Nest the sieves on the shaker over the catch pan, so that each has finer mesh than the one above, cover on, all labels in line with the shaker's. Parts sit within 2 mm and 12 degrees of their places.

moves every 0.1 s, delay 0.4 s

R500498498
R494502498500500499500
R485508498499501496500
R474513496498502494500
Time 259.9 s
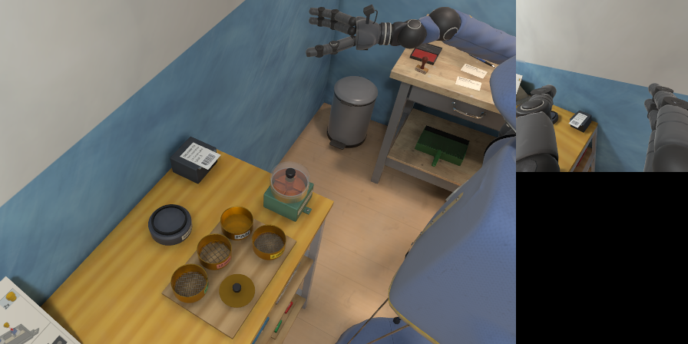C549 R542675528401506512512500599152t500408677i515590678m485590678e719714554

R467516493499502493500
R463517489499502491500
R461518484498503491500
R460518478498503491500
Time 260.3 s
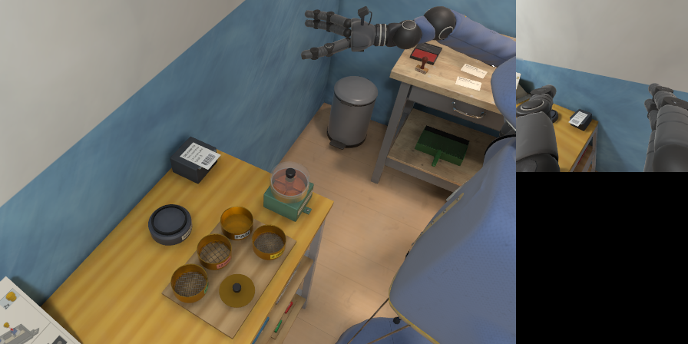C549 R537677528401510513513500599152t500408677i515590678m485590678e714716556

R461517473498503491500
R464516469499503491500
R467515465499503492500
R469515462499503492500
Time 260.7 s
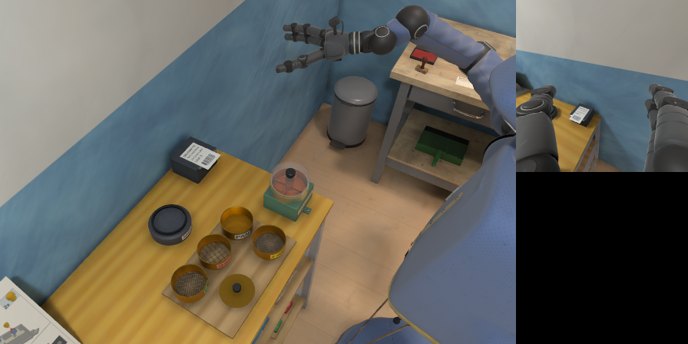C549 R520687524404522516517502599152t500408677i515590678m485590678e686721563

R473515460499502492500
R477513460499502493500
R482512463499502494500
R486510466499502495500e460465495
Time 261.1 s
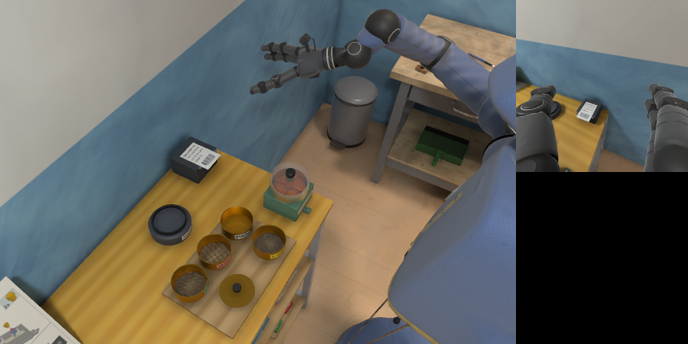C549 R504695510407533519520502598152t500408677i515590678m485590678e652718565

R489510467499501495500e471447497
R491509467499501495500e474440496
R492509466499501495500e471442492
R494510465499501495500e470441487
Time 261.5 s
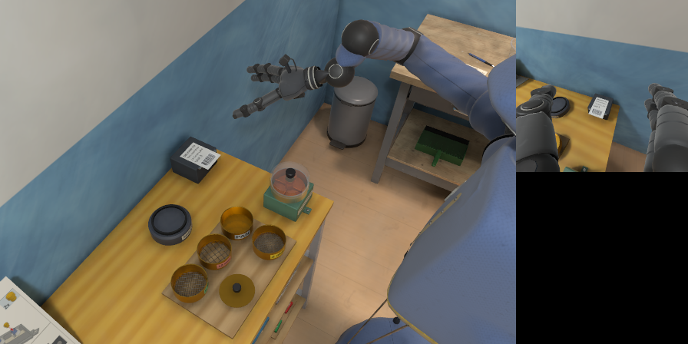C549 R494702494411541520523502597152t500408677i515590678m485590678e623708562

R496512463499501494500e469438482
R497511462499501494500e467438476
R500513459499501494500e464439468
R502514456499501494500e461440460
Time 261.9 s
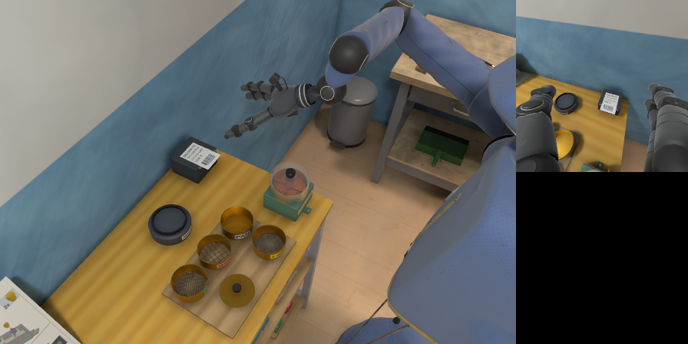C549 R490707480414547521525502597152t500408677i515590678m485590678e608683559

R505516453498502493500e460443454
R508517453498502493500e462447449
R511516454499502493500e465451446
R514516456499501493500e472447440
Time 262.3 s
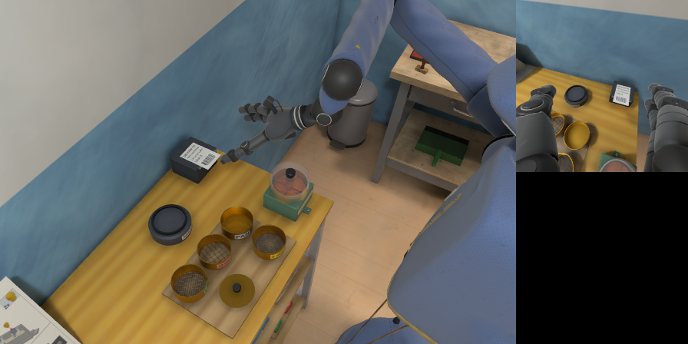C549 R489714463418553522527502596152t500408677i515590678m485590678e591654547

R517517457499501493500e479440433
R520518457499502493500e483440425
R523518458498502492500e491445422
R525518460498502492500e496454425
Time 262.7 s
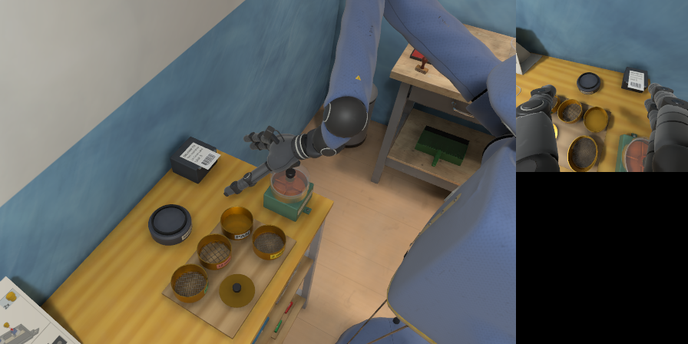C549 R493722443423560522529502596152t500408677i515590678m485590678e573628522

R527518462498501492500e492477442
R529519464498501491500e486497461
R526517471498502492500e486505473
R521513479498501494500e491506482
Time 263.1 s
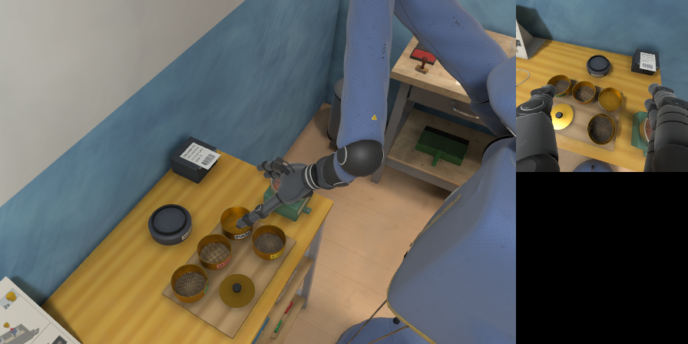C549 R502731424430568523533501595152t500408677i515590678m485590678e564601486

R514507487e495504492
R506501494e498503500
R501499498500500499500e499503505
hold
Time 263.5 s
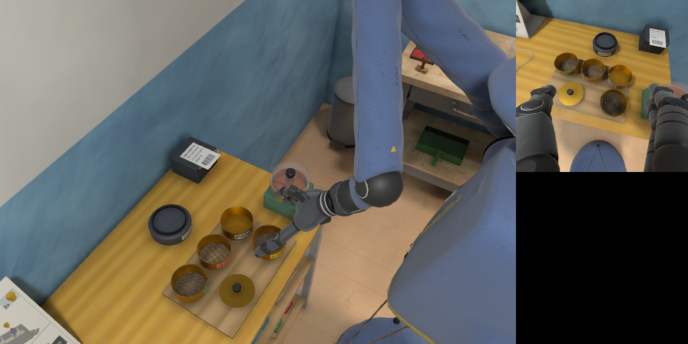C549 R514739410438575523535500594152t500408677i515590678m485590678e558594462

hold
hold
R501499498
R501498497
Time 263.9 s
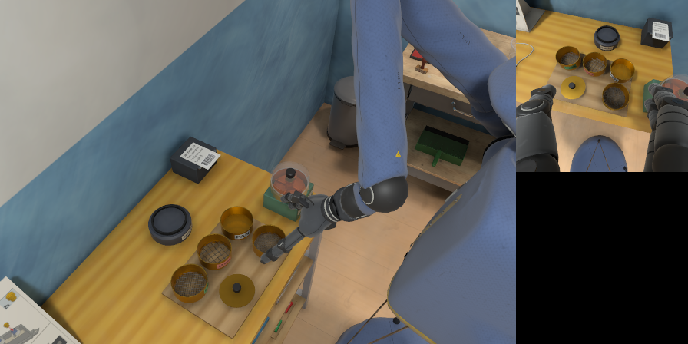C549 R516741408440577523535500594152t500408677i515590678m485590678e557595459

hold
hold
R499500500t500501500i500499500m500499500
R488504505500499499500t500509500i500491500m500491500
R474509510500497499500t500512500i500488500m500488500
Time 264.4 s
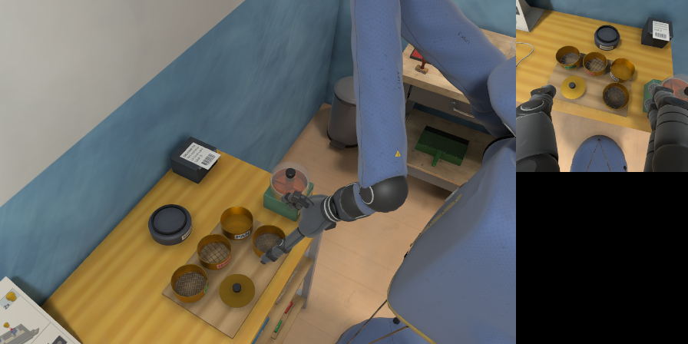C549 R516741408440577523535500594152t500408677i515590678m485590678e557595459

R464513516500495498500t500511500i500489500m500489500
R459515518499493497500t500509499i500490499m500490499e501529554
R457516519499492497500t500507500i500489500m500489500e503530555
R457516518499491497500t500506500i500491500m500491500e504532552
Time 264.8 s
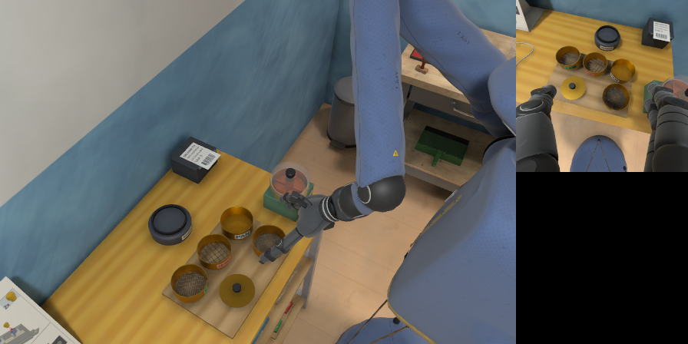C549 R514741409440577522534500594152t500411677i515587679m485587679e556597462

R457515517499490497500t500506500i500495500m500495500e506533549
R457515518499490497500t500501500i500499500m500499500e506532544
R456515519499490497500t500508502i500490501m500490501e505532538
R455515518499490497500t500502500i500499500m500499500e504530532
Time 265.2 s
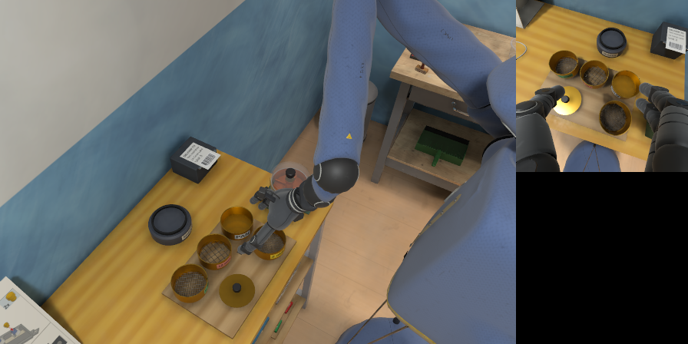C549 R496748417442580517525499597125t500425677i515572678m485572678e556608482

R455516518499490496500t500503500i500498500m500498500e502529525
R456515518499490496500t500499498i500504499m500504499e500527520
R456515518499491497500t500500499e497526514
R456515518499491498500e494525508
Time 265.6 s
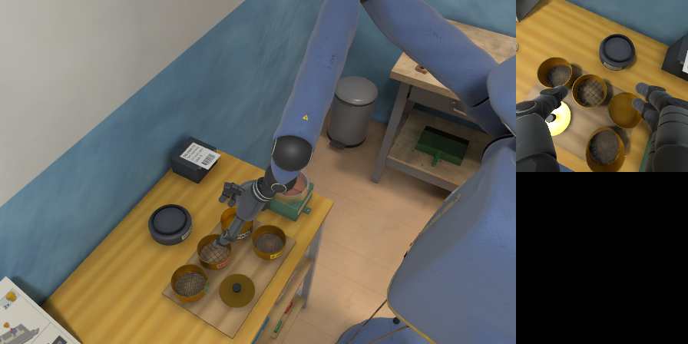C549 R476756425445583508511498599114t500429677i515566679m485566679e558621499

R456515517499492498500e492524504
R459514516499493498500e490522499
R468510511499495499500e491519498
R479506507500497500500
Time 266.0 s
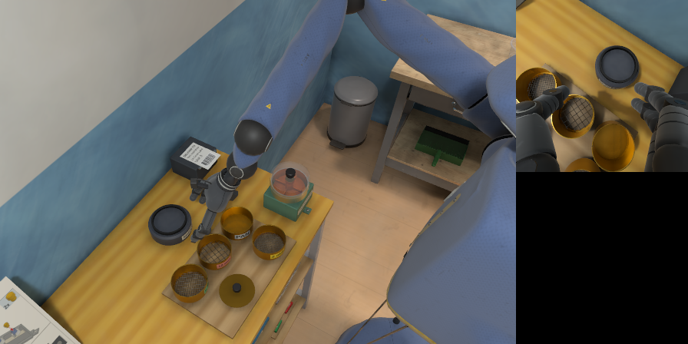C549 R456764434450587500497498600111t500432677i515566678m485566678e557632507

R488503504
R492501502
R496500501500499500500
hold
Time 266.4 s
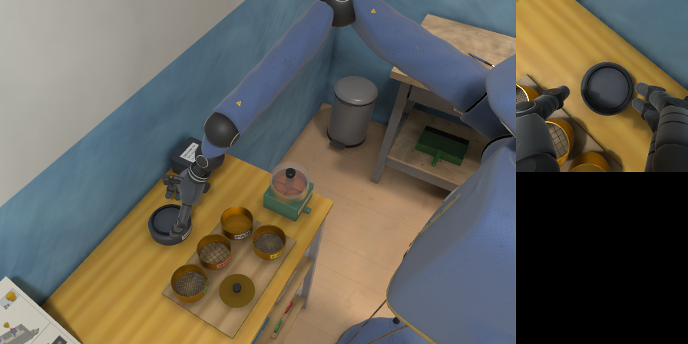C549 R439770441454588493486500599112t500432677i515567678m485567678e553640506

R499499499
R500499498
hold
hold
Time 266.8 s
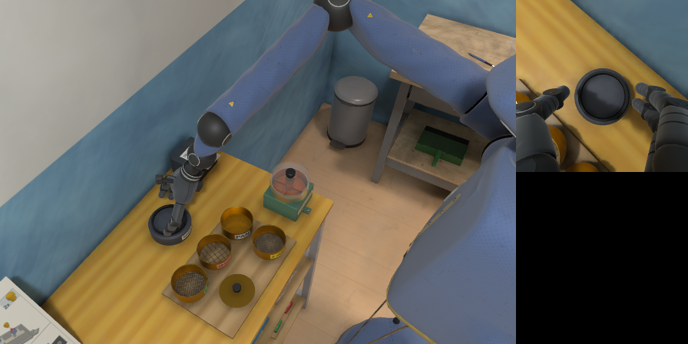C549 R435772443454589493485500599112t500432677i515567678m485567678e552642506

hold
R502481499
R507466499500501500500
R524471499500503499500
R542486498500505498500
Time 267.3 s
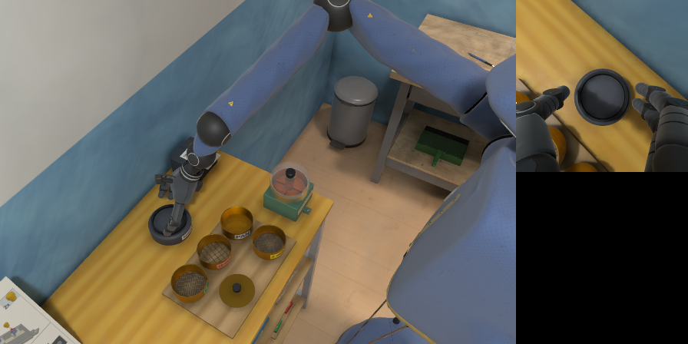C549 R435772443454588493484500599112t500432677i515567678m485567678e552642506

R550498498500507498500
R552506498501508498500
R552509498501507497500e510493508
R551509497500507497500e510494508
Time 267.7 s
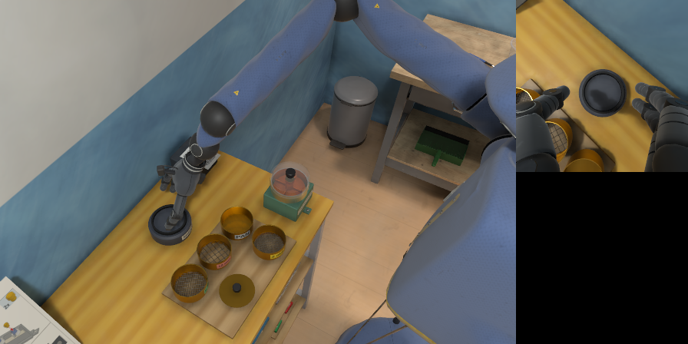C549 R440762443454589494487500599112t500432677i515567678m485567678e556635508

R545508497500506498500
R534506498501504498500
R519503499
hold
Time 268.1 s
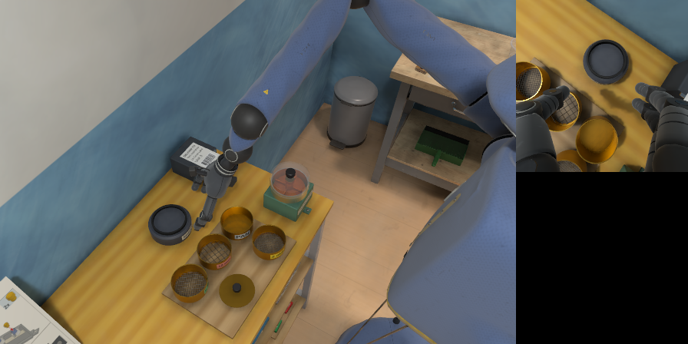C549 R463763442456590499497500600112t500432677i515567678m485567678e563630513

hold
hold
R511511499500499500500
R522524499500498500500
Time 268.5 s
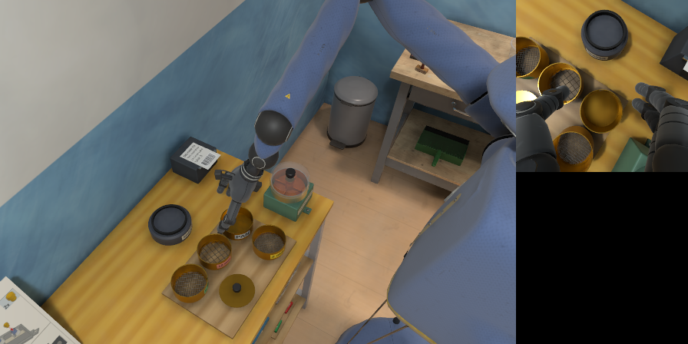C549 R478766442457590502504500600112t500432677i515567678m485567678e566628515

R523529499500498500500
R517528499500498500500
R510523499e496518505
R504516498500499500500t500505500i500495500m500495500e497512503
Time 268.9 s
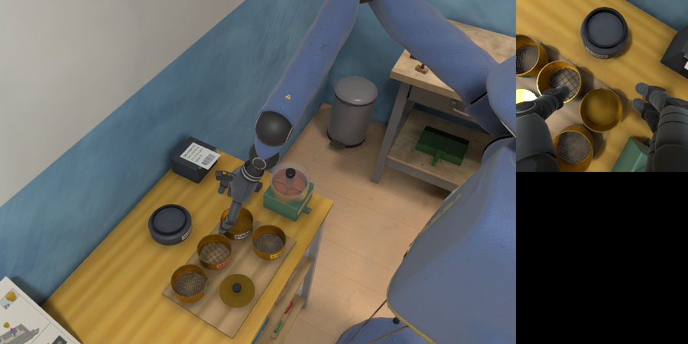C549 R479768442458591502503500600112t500432677i515567678m485567678e566630516

R502508498t500506500
R501504499i500495500m500495500
Ri500495500m500495500
Ri500495500m500495500
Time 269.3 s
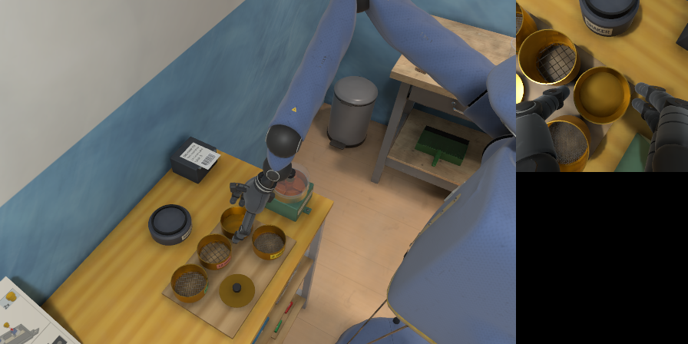C549 R487780442458591500500500600112t500432677i515567678m485567678e564638519

Rt500501500i500495500m500495500
Rt500503500i500495500m500495500
Rt500504500i500495500m500495500
Rt500501500i500498500m500498500
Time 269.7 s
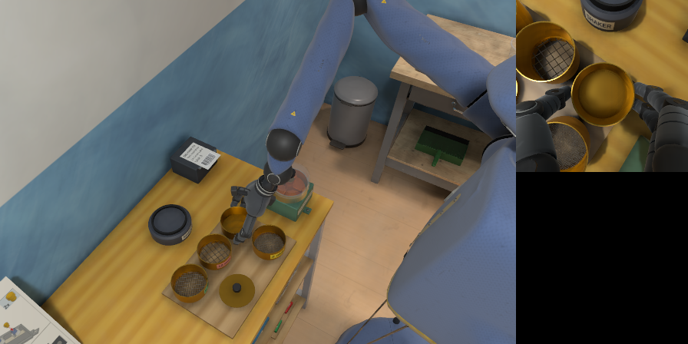C549 R487783442458591500500500600100t500438677i515560678m485560678e564640519

Rt500513500i500490500m500490500
Rt500526498i500481499m500481499
Rt500532497i500476498m500476498
Ri500476498m500476498
Rt500533495i500473497m500473497
hold
R500487499500498500500
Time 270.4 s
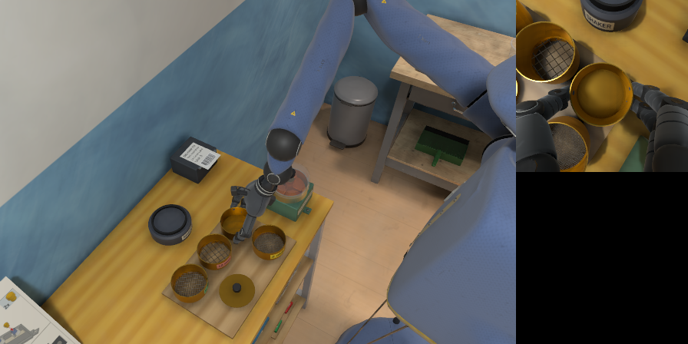C549 R487783442458591500500500600092t500441677i515555678m485555678e564640519

R499471499500495500500
R495465500500491500500
R488468500500486500500
R481477501500483500500e513492509
R476486502500482500500e508498507
R474494502500482500500e503506506
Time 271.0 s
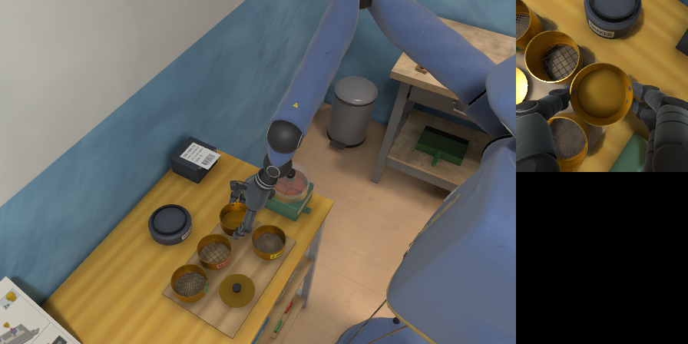C549 R487775442458591498494500600092t500441676i515555678m485555678e567636521

R474498502499482500500e501508505
R475498502499482500500e498509502
R474498502500483500500
R472498502500483500500
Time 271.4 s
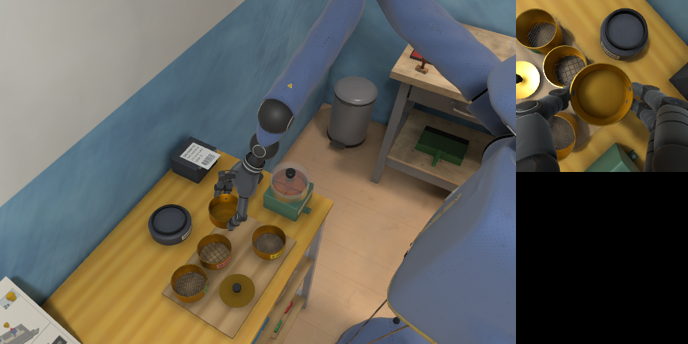C549 R478767443460591487469499595092t500441676i515555678m485555678e572631523

R470498502500483501500
R470499502500486501500
R470499502500490500500
R479499501500494500500
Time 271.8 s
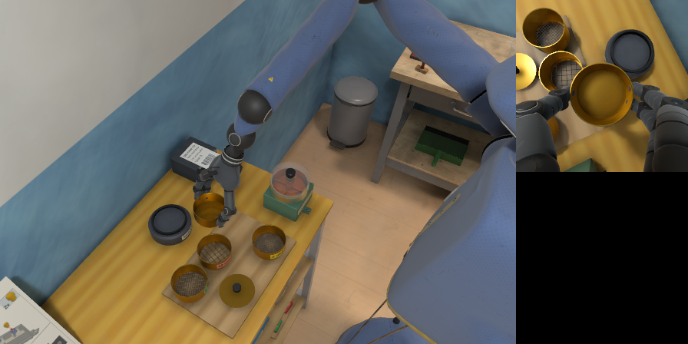C549 R466767444466591476444500583092t500441676i515555678m485555678e571633523

R492498500
hold
hold
R484500497
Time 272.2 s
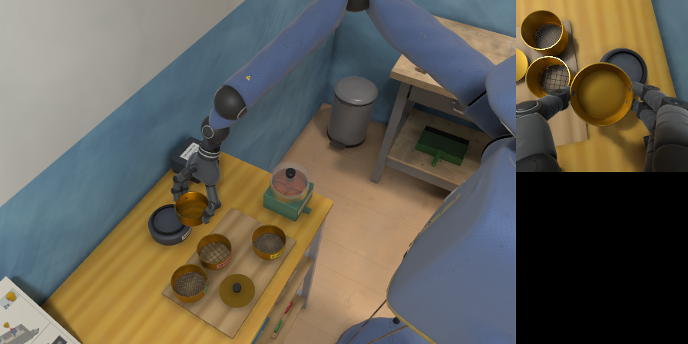C549 R453767445471591470429500570092t500441676i515556678m485555678e565636519

R468503496
R466506495
R472506496
R481504497
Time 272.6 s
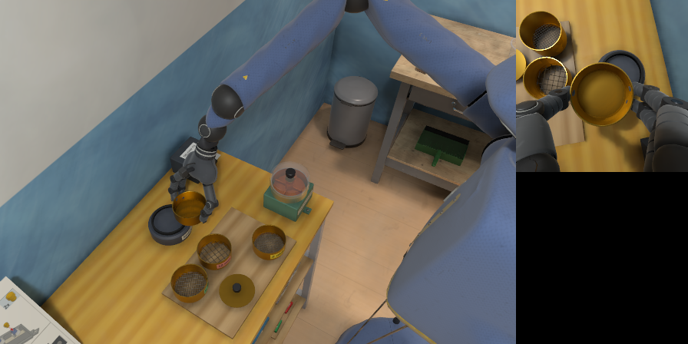C549 R452767446471591470428500569092t500441676i515555678m485555678e564637518

R489502498
R495502499
R498502499
R499503499
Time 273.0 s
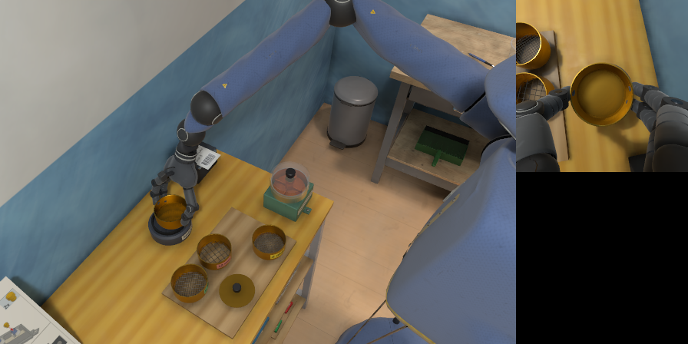C549 R437770444471591469428501569092t500441676i515555678m485555678e555642510

R500505499
R501506498
R501505499
R500503499
